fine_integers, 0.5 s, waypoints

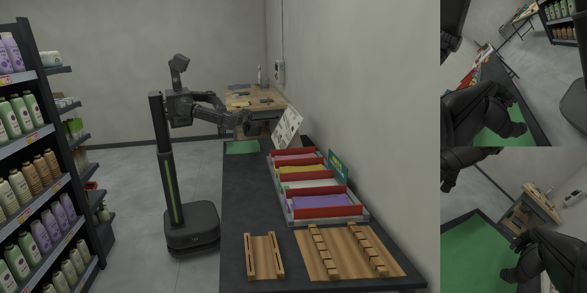R 493 -64 111, 0 3 -100, 26 96 3, 39, tips 13 14 105, 18 65 106, 3 65 105, -11 66 102, -23 68 92. L 315 -17 110, -2 -2 -100, 26 97 -3, 39, tips 12 -14 105, 18 -66 105, 3 -65 105, -10 -65 103, -23 -67 92. Base. Camera -40 -1929 782, 16 92 -37, 97 -21 -10
49330,-6438,11084,-4162,-31074,-529,3911,1268,1367,10476,1779,6536,10562,346,6539,10533,-1083,6589,10225,-2333,6754,9181,31526,-1714,11015,-4087,-31006,405,3922,1234,-1356,10455,1763,-6556,10531,336,-6519,10514,-1031,-6527,10255,-2339,-6722,9176,0,0,0

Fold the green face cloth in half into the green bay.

55065,-7443,4137,-4171,-31164,-475,3931,1283,1344,10473,1775,6512,10559,352,6513,10530,-1081,6658,10228,-2326,6801,9179,37200,-2966,4129,-3975,-31121,479,3949,1245,-1312,10455,1759,-6514,10527,340,-6522,10509,-1074,-6529,10253,-2333,-6750,9174,-1,-3,1
